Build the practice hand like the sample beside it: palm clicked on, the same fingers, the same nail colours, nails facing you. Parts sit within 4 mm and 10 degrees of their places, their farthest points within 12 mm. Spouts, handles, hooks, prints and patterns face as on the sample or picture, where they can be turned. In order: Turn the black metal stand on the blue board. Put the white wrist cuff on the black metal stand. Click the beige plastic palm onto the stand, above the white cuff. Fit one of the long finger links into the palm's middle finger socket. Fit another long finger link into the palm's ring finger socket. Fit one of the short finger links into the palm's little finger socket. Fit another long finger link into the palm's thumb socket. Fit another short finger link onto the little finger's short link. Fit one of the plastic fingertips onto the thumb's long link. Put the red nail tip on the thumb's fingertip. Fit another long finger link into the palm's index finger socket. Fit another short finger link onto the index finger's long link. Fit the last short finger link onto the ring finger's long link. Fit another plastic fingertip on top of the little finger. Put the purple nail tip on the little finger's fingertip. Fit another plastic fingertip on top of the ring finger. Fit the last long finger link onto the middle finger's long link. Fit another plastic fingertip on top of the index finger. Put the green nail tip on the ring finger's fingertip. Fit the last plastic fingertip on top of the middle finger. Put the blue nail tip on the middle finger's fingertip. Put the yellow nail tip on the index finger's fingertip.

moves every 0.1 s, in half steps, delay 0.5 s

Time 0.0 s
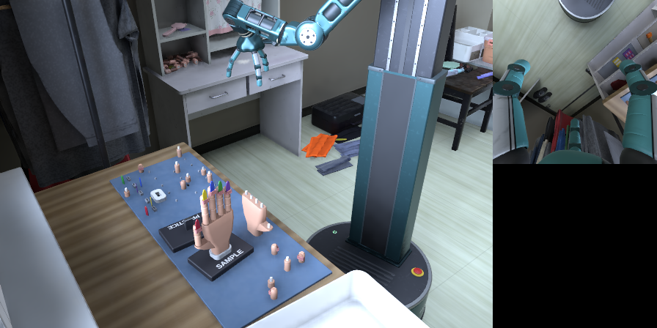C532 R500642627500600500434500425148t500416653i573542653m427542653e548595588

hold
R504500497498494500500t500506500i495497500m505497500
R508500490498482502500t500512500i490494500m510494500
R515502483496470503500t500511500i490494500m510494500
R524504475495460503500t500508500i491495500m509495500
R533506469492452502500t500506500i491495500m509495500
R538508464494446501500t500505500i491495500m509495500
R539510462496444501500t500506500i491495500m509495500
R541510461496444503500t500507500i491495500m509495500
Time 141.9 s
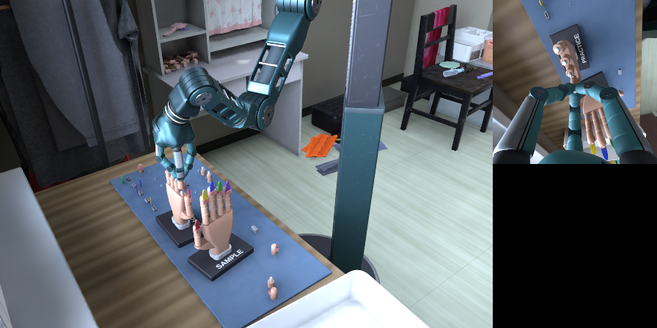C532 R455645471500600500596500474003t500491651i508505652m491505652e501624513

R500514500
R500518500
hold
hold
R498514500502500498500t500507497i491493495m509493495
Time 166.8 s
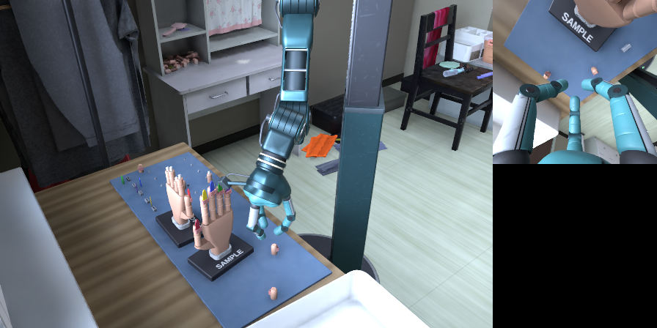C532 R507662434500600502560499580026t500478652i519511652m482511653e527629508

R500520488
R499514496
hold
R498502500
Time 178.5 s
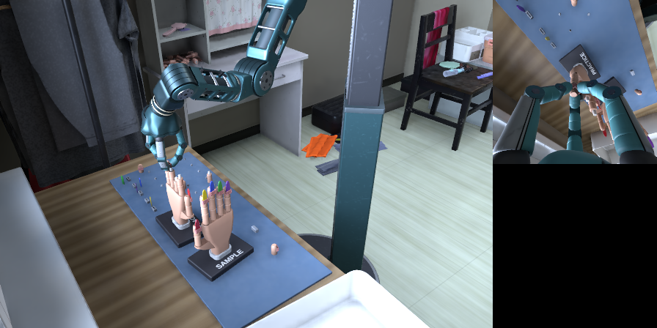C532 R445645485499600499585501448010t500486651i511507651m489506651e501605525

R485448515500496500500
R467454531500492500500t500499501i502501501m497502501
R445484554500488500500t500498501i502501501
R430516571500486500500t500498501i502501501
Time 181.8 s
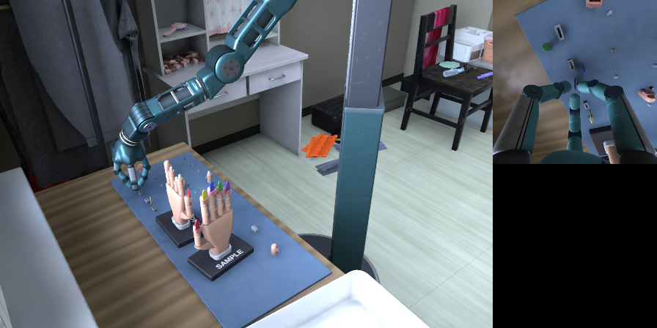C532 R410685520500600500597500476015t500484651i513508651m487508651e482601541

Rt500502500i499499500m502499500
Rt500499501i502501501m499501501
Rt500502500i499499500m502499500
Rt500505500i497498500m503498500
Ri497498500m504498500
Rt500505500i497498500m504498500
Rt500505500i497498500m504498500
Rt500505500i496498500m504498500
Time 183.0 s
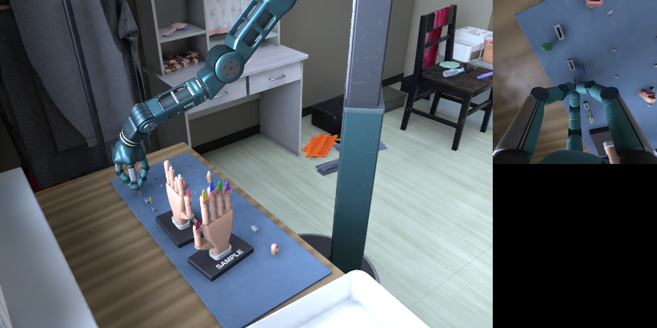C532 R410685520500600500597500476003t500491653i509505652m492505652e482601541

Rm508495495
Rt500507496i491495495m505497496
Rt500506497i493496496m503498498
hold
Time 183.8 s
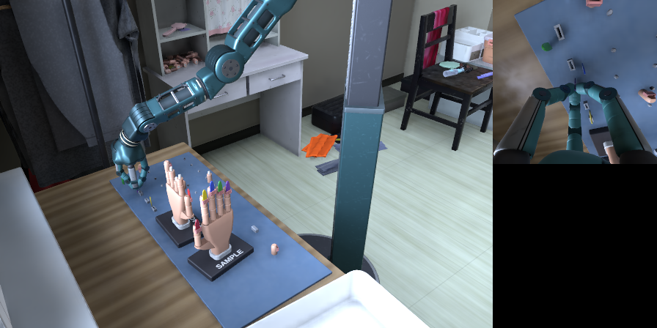C532 R410685520500600500597500476000t500493652i508505652m496502651e482601541

R514436489500496500500
R524422479500492500500
R535414469500488500500t500507496i491494495m505497497
R539412462500488500500t500508496i490494494m506497496
R541414459500488498500t500509496i490493494m506497496
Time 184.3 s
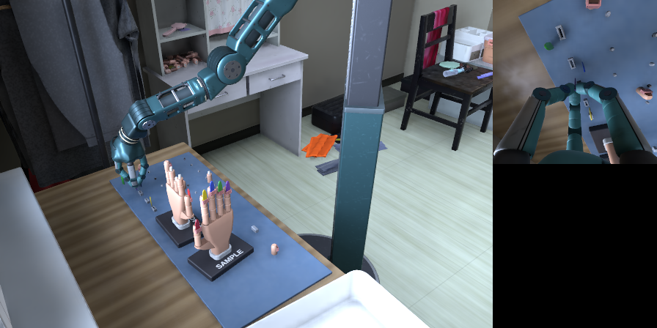C532 R410682520500600500597500476000t500493652i508505652m496503651e484603542

R543416459502486498500m506497496
R544418457502486498500i490493494
R548424452500488500500t500509495i490493494
R551430447500488500500
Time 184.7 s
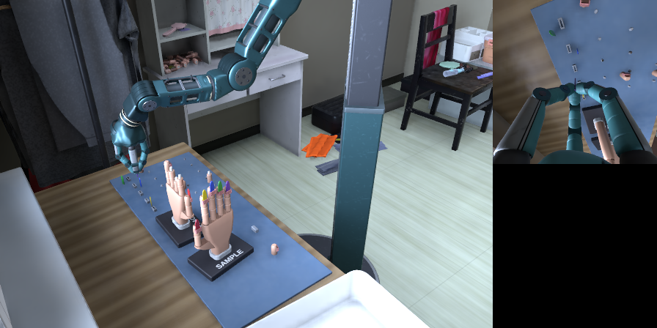C532 R415666515499600500598501482000t500493652i508505652m496503651e491608543

R558442444500488498500
R563452439500486498500
R562468441500488498500
R555482446500490498500t500507496i491494494m504499498
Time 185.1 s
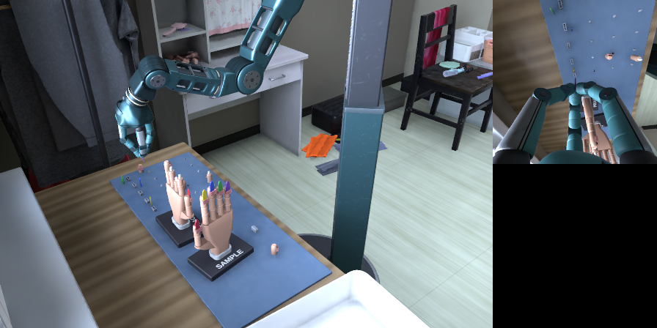C532 R426646505500600500600500492000t500493652i508505652m496502650e496609538

R543496459500494500500i492494495m503499499
R529506472500496500500t501506496i493495495m502500499
R516514487i493495496m503500499
R505514497i493495496m503499499
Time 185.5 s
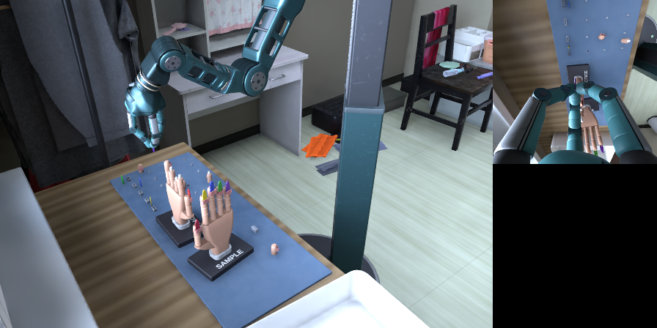C532 R437635494499600500600501501000t500493652i508505652m496502650e498608533

R500508500
hold
hold
hold
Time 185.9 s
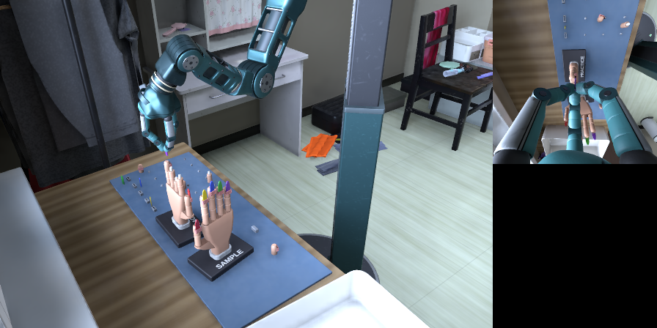C532 R447633485500600500600500506000t500493652i508505652m495503651e502608529

hold
R498504502500496500500
R498510502500494500500i493494495m503500498
R498510500
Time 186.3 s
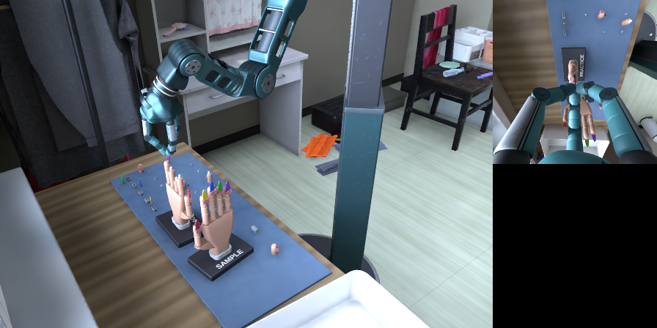C532 R447635484500600500600500507000t500493652i508505652m495503651e503609529

R498508500
Ri493495496m503500499
R500504500
R500506500
R500508500i493494496m503500499
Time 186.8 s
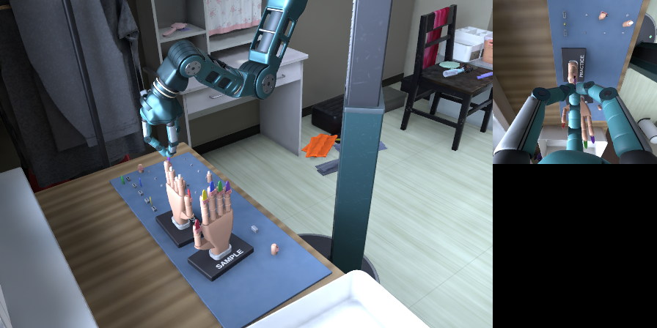C532 R447637484500600500600500509000t500493652i508504652m495503651e503609530

R500506500
hold
Rt501507497i493494496m503500499
Rt501507497i493494495m503500499
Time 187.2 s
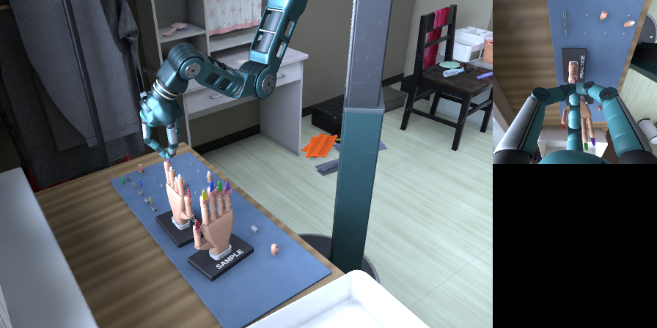C532 R447638484500600500600500509000t500493652i508505652m495503651e504609530

Rt501507497i493494495m503500499
Rt501507497i492494496m503500499
Ri493494496m503500499
Rt501507496i492494495m503500498
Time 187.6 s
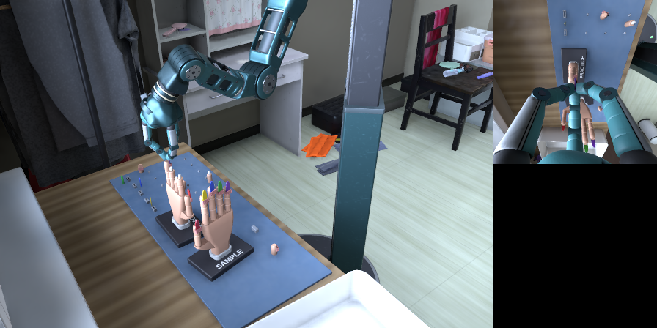C532 R447638484500600500600500509000t500493652i508505652m495503651e504610530

Rt501508496i491493494m504499498
R500506500t501509495i490493493m505499497
R500512502t501509495i490493493m506499497
R500514502t501509495i490492493m506498497
R500514502t501510494i488492492m508498496
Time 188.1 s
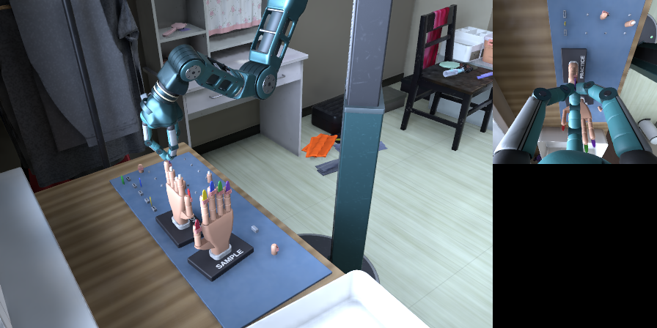C532 R447638484500600500600500509000t500493652i508505652m495503651e504610530

Rt501511493i487491491m509497495
R500510502t501512493i487491491m510497495
Rt501512494i487491492m509497495
Rt501512494i487491492m509497495
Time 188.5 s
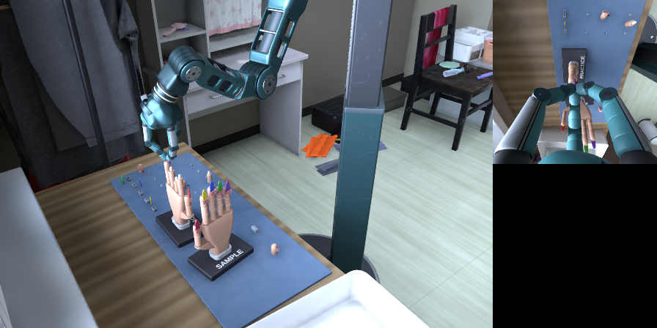C532 R447639484500600500600500509000t500493652i508504651m495503651e504610530

Rt501509495i490493494m507498496
R500504502t500503498i496497498m502499499
R500500502t500499500i501500500m499500500
Rt500499500m499501500
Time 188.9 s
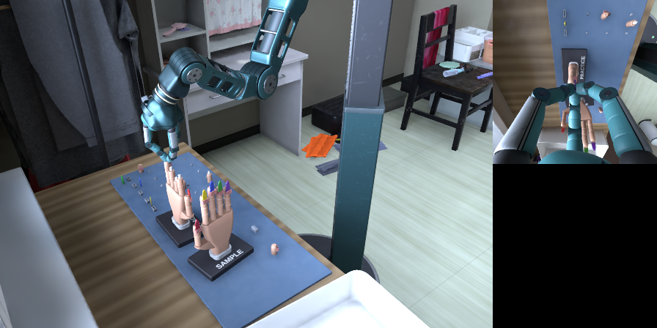C532 R447640484499600500600501509000t500494651i508504651m496502651e504610531

Rt500499500i501501500m498501500
Rt500498500i502501500m498501500
R500498502t500494500i505503500m494504501
R500480500t500486500i511506500m489506501
R496460503t500489500i508505500m489506501
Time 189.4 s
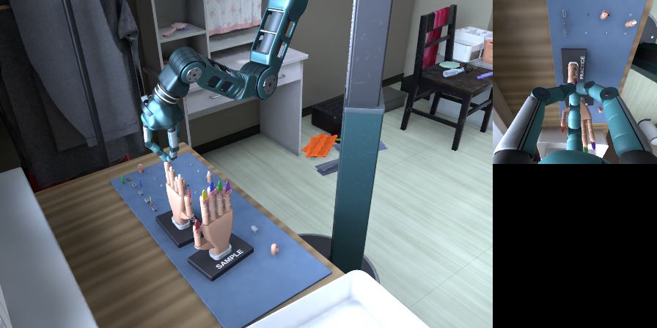C532 R447640484500600500600500509000t500492652i509505652m495503651e504610531

R490450512i505503501
R481450528m496502501
R466472556500502500500t500500501
R452498579
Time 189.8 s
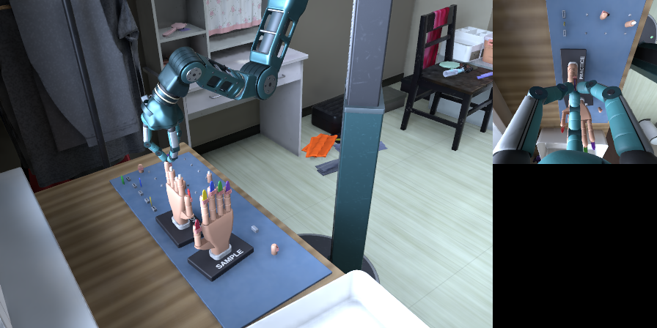C532 R447639485500600500600500509009t500487652i512507651m491505651e504610531

R446514588500502500500
R448520586500504500500
R449530582
R452540579500502500500
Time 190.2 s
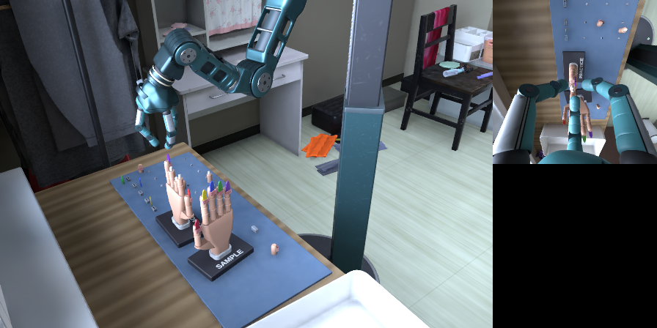C532 R444629489500600500600500509027t500478652i519511652m482510652e501608530

R454548576500504500500
R455556572
R459564569
R460566567500502502500
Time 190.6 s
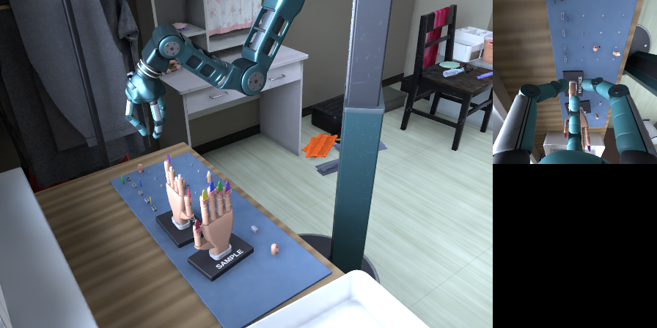C532 R433633508500600500600500506027t500478653i519511652m482511652e497610539

R461570563500504502500
R463574560
R465576558500504500500
R466574556
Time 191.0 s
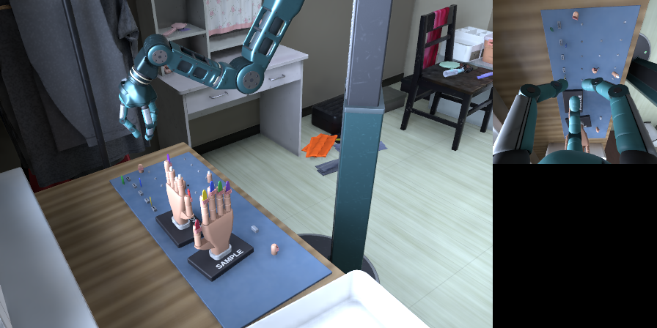C532 R423644524501600500600499505027t500478653i519511652m482511652e496612548

R469568551500502502500
R474560544500502502500
R482548530500502502500
R487538519
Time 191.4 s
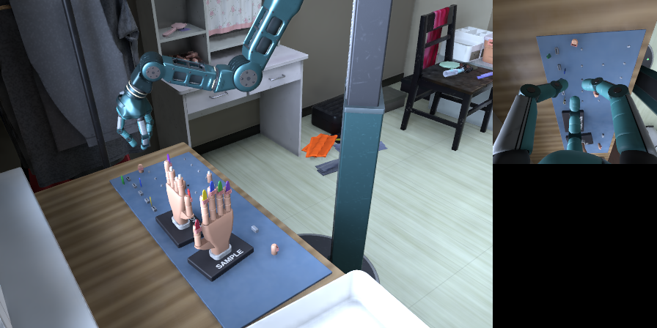C532 R415659538501600500600499503027t500478653i519511652m482511652e495613554

R494526509
R498516502
hold
R500502500
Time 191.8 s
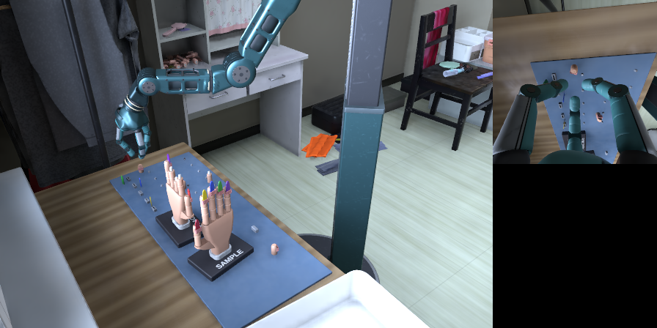C532 R409674548501600500600499501027t500478653i519511652m482511652e491612558

hold
hold
hold
R500512500500502500500
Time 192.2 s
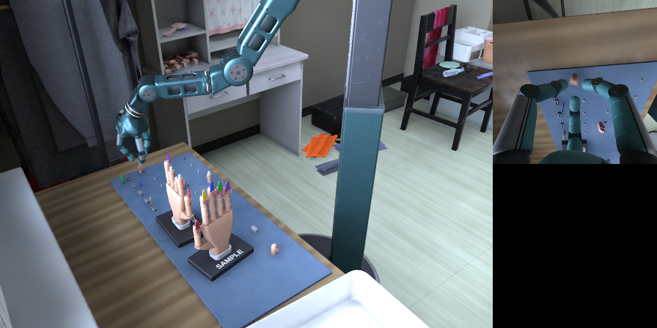C532 R408679550500600500600500500027t500478653i519511652m482511652e490611559

R498526500
R498530500
R498528500
R500520500
R500512500
R500506500
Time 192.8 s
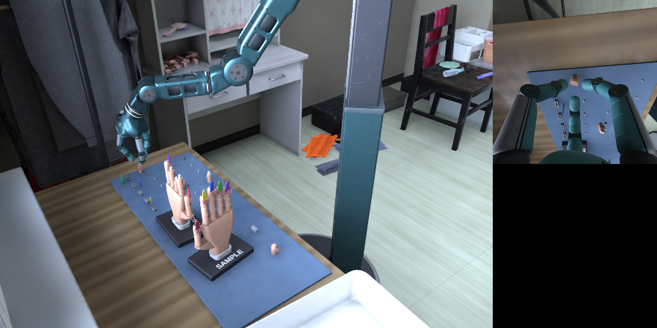C532 R407680550500600500600500500027t500478653i519511652m482511652e489610559

hold
hold
hold
hold
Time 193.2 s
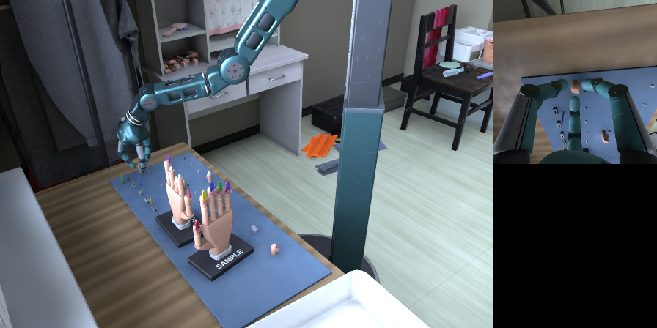C532 R407686550500600500600500499027t500478653i519511652m482511652e487609559

Rt500506500i496498500m504498500
hold
Rt500506500i496498500m504497500
Rt500506500i496497500m505497500
Rt500506500i496497500
Rt500501500i495497500m501500500
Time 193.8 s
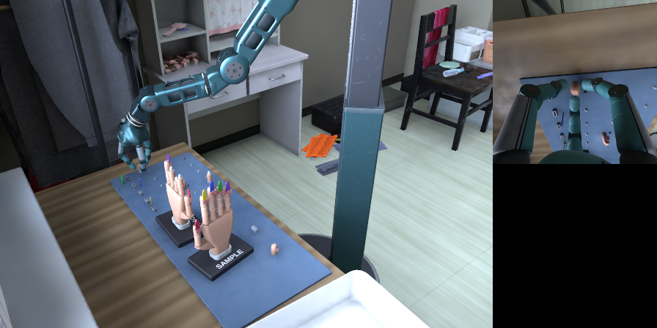C532 R407687550500600500600500499027t500479653i519511652m482511652e487609559

Rt500505497i495497497m506497497
Rt500509495i490495494m511494494
hold
hold
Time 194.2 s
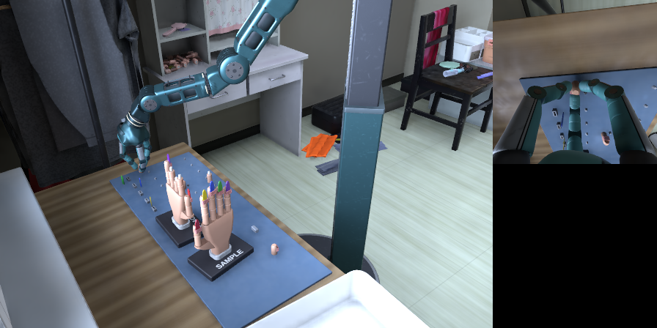C532 R407687550500600500600500499014t500486653i515508653m486508653e487609559

hold
hold
R500476500500502500500t500512494i486492492m515491491
R501450496500506500500t500515491i481489488m519489487
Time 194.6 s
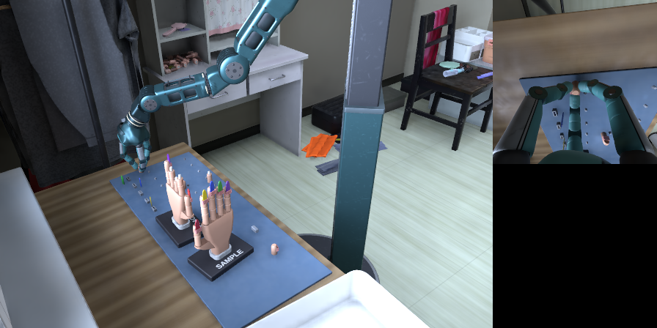C532 R407687550500600500600500499012t500488653i513508652m487507653e487609559

R505436483500520500500t500516491m520489487
R506436468500536500500t500517490i478488485m522487485
R507442462500554500500t500519489i476486483m524486483
R506450460500566500500t500521487i474485481m526485481
R506456460500574500500
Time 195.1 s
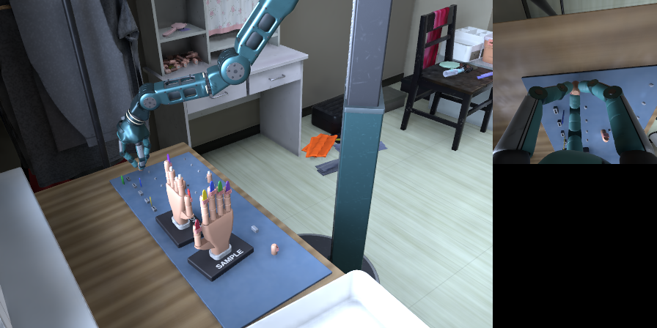C532 R407683550500600500600500498011t500488652i513508652m488507652e488609559

R507456462500576500500
R507456462500576498500
R507456462500574498500
R507456462498574502500
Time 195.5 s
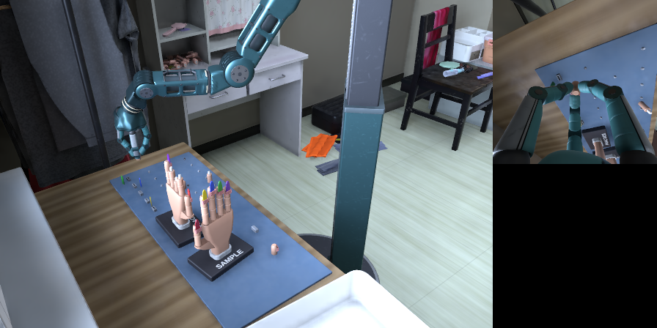C532 R409670543500600500595500467010t500488652i513507652m488507652e490610555

R509458464495572507500
R509462465488566521500
R511466471480560534500
R514472477472552542500
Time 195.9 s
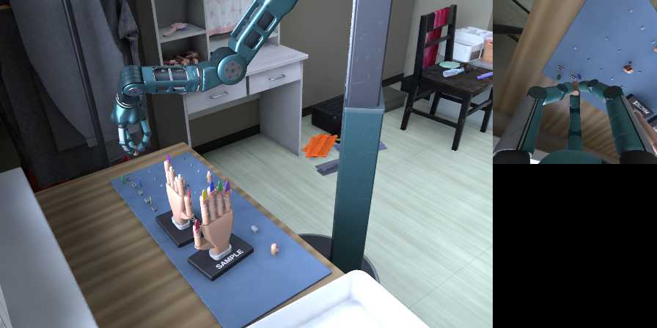C532 R410661535499600500563500422010t500489652i513507652m488507652e484604546

R512476479467544547500
R512478479460542547500
R512476477456542543500
R513474473450542534500
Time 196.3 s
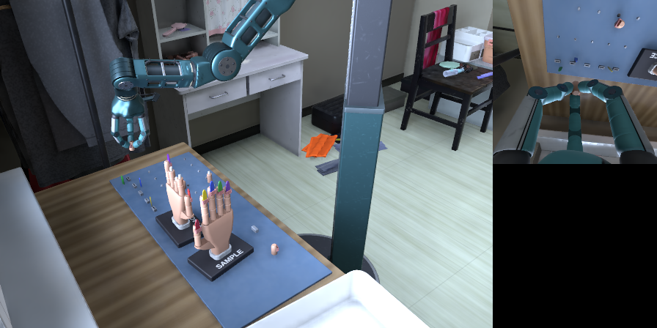C532 R411652527487599496516498401010t500489652i513507652m488507652e480599540

R512472469446542525500
R514470469440542514500
R516470468438540504500
R518470466438540494500
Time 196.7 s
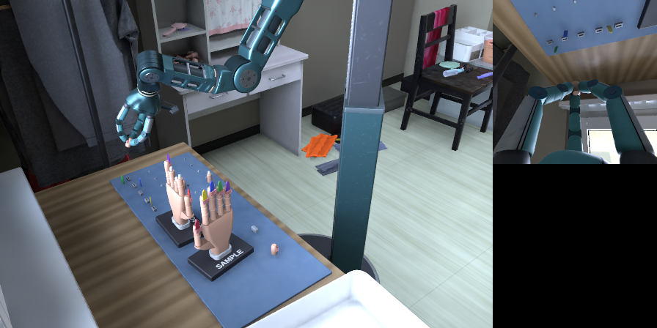C532 R413646522450585482487472405010t500489652i513507652m488507652e493610544

R519470464438538486500
R523472463437536480500
R526472464438536476500
R528474464441536469500
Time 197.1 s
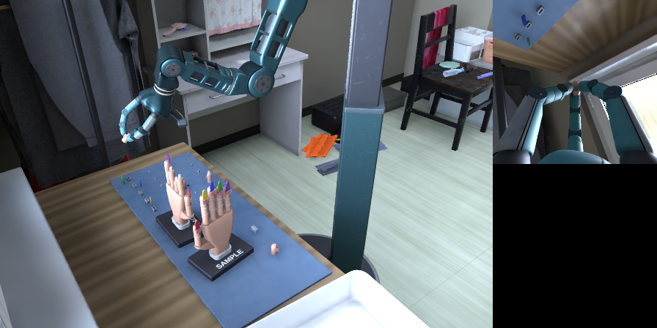C532 R416639515430565470468434433010t500489652i513507652m488507652e503616548

R529476464444534464500
R531478463447534461500
R534482465453536456500
R534484467458538451500
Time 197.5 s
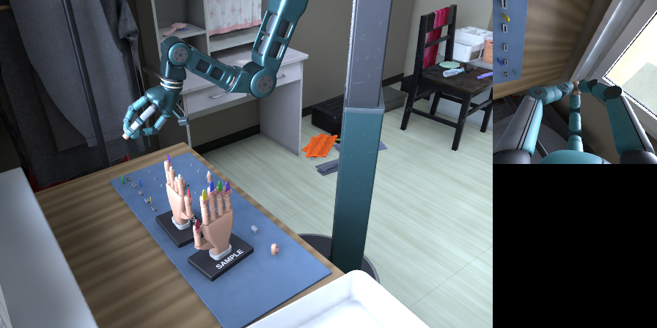C532 R420632506427557463446418481010t500489652i513507652m488507652e505617550

R534486467463538448500
R537490468473540444500
R535490471480542441500
R533492471490544441500
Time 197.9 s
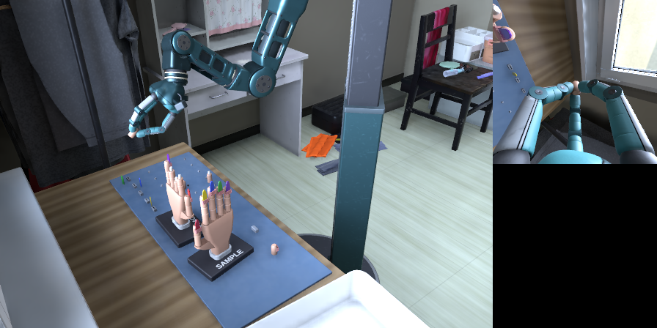C532 R427628498431560458428437528010t500489652i513507652m488507652e504617551

R529492472500544441500
R529494472511544441500
R526494475519544443500
R524496475523540451500
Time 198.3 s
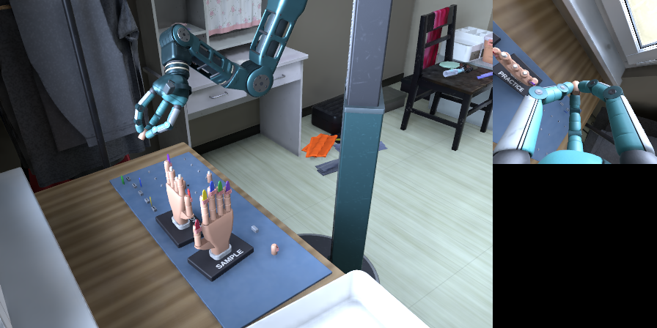C532 R435625491446574461425478562010t500489652i513507652m488507652e502616550

R522496477524534458500
R523502481520528469500
R521506484515522481500
R514512489508516490500
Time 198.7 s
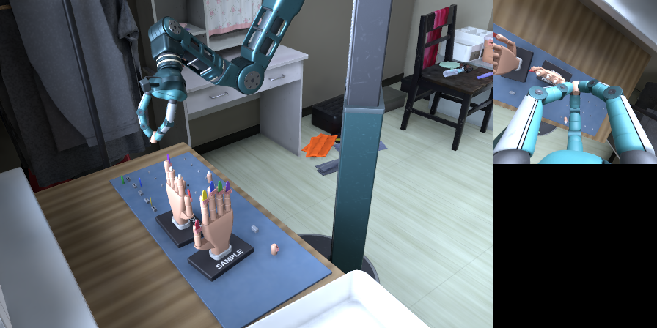C532 R443624485476595480450505586010t500489652i513507652m488507652e493608540

R505514497503508495500
R500510500502502498500
hold
hold
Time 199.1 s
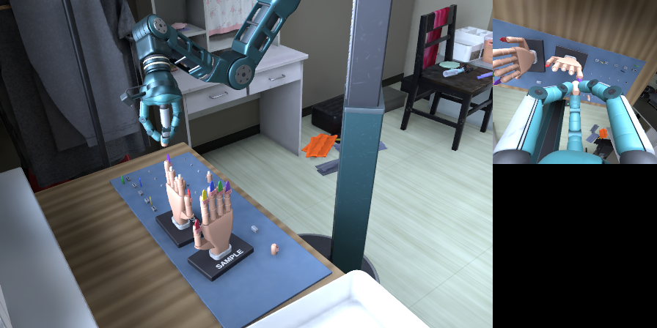C532 R448624481497600497469502595010t500489652i513507652m488507652e489603533

hold
hold
R502510502e502512502
R500528502e502528502
